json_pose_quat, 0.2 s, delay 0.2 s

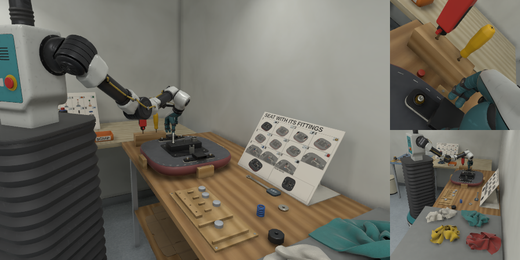R 628 -232 97, 0 0 -100, 63 78 0, 42, tips 15 19 126, 24 78 128, 6 73 127, -10 39 74, -21 37 64. Base. Camera -635 -788 473, 92 30 -26, 31 -95 2
{"arm": {"position": [0.628, -0.232, 0.097], "rotation": [0.001, -0.331, -0.943, 0.001], "gripper": 0.042, "thumb": [0.015, 0.019, 0.126], "index": [0.024, 0.078, 0.128], "middle": [0.006, 0.073, 0.127], "ring": [-0.010, 0.039, 0.074], "little": [-0.021, 0.037, 0.064]}, "base": [0.000, 0.000, 0.000]}

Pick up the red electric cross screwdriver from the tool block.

{"arm": {"rotation": [0.001, -0.331, -0.944, 0.001], "gripper": 0.096, "thumb": [0.015, -0.013, 0.123], "index": [0.021, 0.105, 0.124], "middle": [0.004, 0.106, 0.126], "ring": [-0.013, 0.105, 0.122], "little": [-0.028, 0.100, 0.104]}, "base": [0.000, 0.000, 0.001]}
